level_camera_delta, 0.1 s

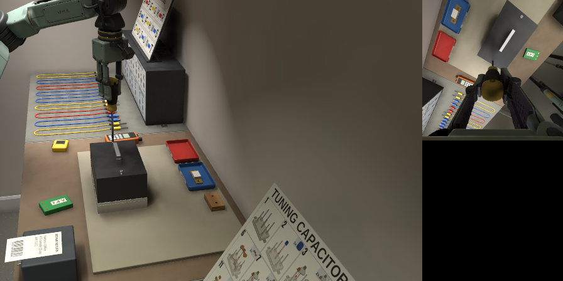R -248 459 1182, -1 100 2, -64 1 -77, 31. Base. Camera 750, 3 45 89, 100 -7 0

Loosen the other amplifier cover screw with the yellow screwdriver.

R500498500500500500491 B500500500
